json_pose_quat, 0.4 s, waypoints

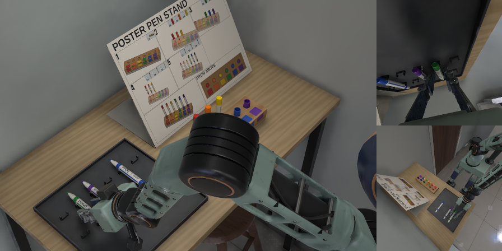R 581 153 31, 71 0 -70, 0 100 1, 28. Camera -75 555 1067, 46 -52 -72, -75 -67 0
{"arm": {"position": [0.581, 0.153, 0.031], "rotation": [0.384, 0.001, 0.923, 0.002], "gripper": 0.028}}

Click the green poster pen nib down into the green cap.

{"arm": {"position": [0.581, 0.153, 0.032], "gripper": 0.000}}
